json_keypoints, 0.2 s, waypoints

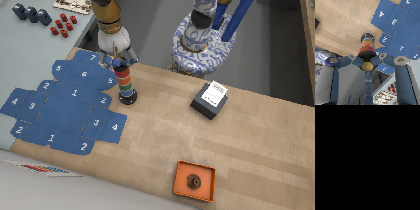R 532 -147 254, 1 1 -100, 17 -99 -1, 20, tips 0 -18 131, 17 7 132, -14 11 131. Base. Camera 797 107 718, -37 -14 -92, -46 88 5
{"arm": {"points": [531.6, -148.0, 373.7, 528.9, -127.6, 253.8, 535.6, -166.9, 253.6], "thumb": [0.0, -17.9, 131.4], "index": [16.6, 6.9, 131.6], "middle": [-14.0, 11.3, 131.3]}, "base": [0.0, 0.0, 0.000]}

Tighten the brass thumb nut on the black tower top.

{"arm": {"points": [529.9, -149.4, 373.4, 533.0, -136.3, 253.5, 528.5, -161.3, 253.4], "thumb": [0.0, 0.1, 117.5], "index": [-11.5, -2.1, 107.6], "middle": [7.4, -7.1, 108.3]}, "base": [0.0, 0.1, 0.000]}
